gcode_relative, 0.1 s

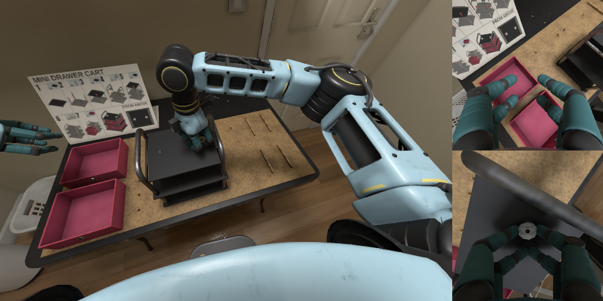R 420 21 228, 0 0 -100, -83 -56 0, 21, tips 18 -18 130, 19 19 131, -19 7 127, -19 -6 126. L 469 409 278, 47 -33 -82, -58 -82 0, 30, tips 19 22 131, 19 -24 131, -19 -23 131, -19 22 131. Base. Camera 124 -12 592, 57 -11 -82, -19 -98 0

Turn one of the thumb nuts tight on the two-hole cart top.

T1 G91 G1 X3.6 Y0.4 Z0.0 A-0.1 B-0.2 C-11.8 S5.7
T1 M100 (thumb) 0.0 -2.3 0.9
T1 M100 (index) 0.0 3.5 1.0
T1 M100 (middle) 0.0 3.1 1.3
T1 M100 (ring) 0.0 -3.1 1.2
T2 G91 G1 X0.0 Y0.0 Z0.0 A0.0 B0.0 C0.0 S29.7
